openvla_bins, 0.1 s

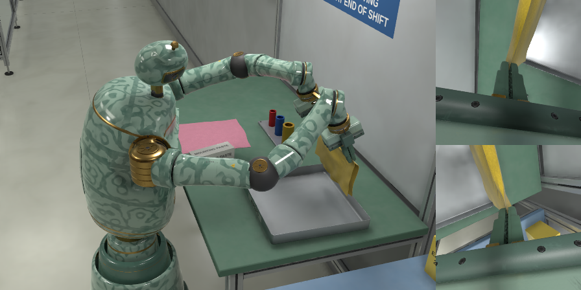R 398 37 1531, 40 74 55, 89 -46 -3, 2. L 346 -69 1711, 41 74 53, -88 46 4, 2. Base. Camera 1048, 0 -86 -50

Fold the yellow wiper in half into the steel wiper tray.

140 134 139 128 128 128 3 138 134 140 128 128 128 0 128 128 128
